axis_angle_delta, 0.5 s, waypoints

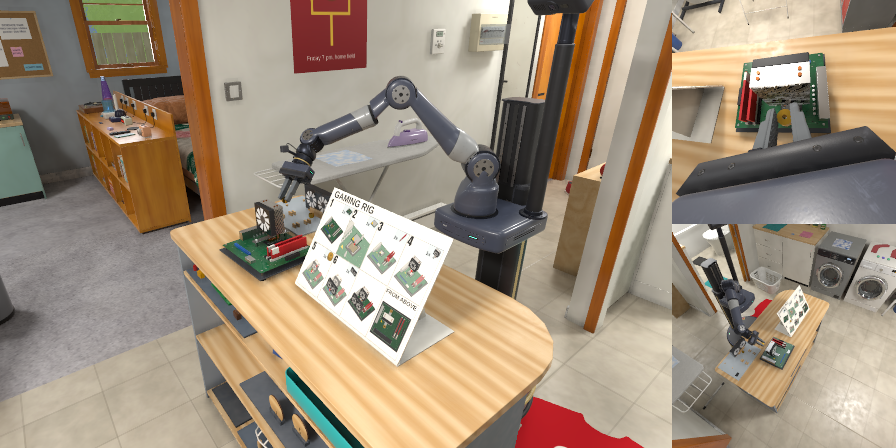R 632 -346 164, 67 21 -71, 30 -96 0, 20. Base. Camera 1287 820 666, -54 -73 -42, -80 60 -2

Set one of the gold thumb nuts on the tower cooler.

position: 1.5 1.1 -5.7; rotation: 0.43 -0.81 0.40 0.4; gripper: 1.4
base: 0.0 0.0 0.0
